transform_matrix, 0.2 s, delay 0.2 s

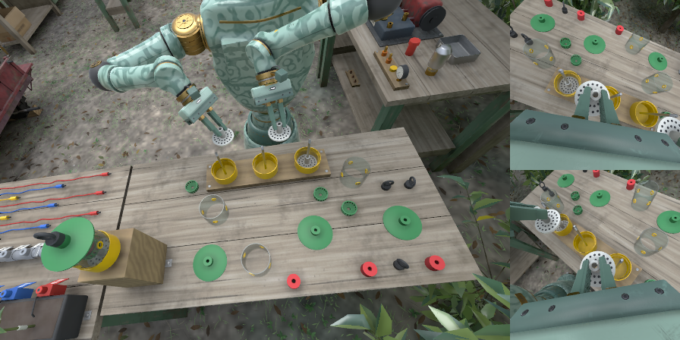R 418 -169 1034, 41 49 -77, 77 -64 0, 17. L 430 14 1034, 63 11 -77, 17 -98 0, 17. Base. Camera 905 -29 1581, -51 -7 -86, 8 99 -12
right matrix: 0.492 0.768 0.411 0.418 0.588 -0.641 0.494 -0.169 0.642 -0.002 -0.766 1.034; gripper: 0.017
left matrix: 0.757 0.173 0.631 0.430 0.133 -0.985 0.111 0.014 0.640 0.000 -0.768 1.034; gripper: 0.017
base: 0.000 0.000 0.000

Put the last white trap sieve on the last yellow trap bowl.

right matrix: 0.492 0.768 0.411 0.447 0.587 -0.641 0.494 -0.185 0.643 -0.002 -0.766 1.031; gripper: 0.013
left matrix: 0.756 0.173 0.631 0.448 0.132 -0.985 0.111 -0.018 0.641 0.000 -0.768 1.032; gripper: 0.013
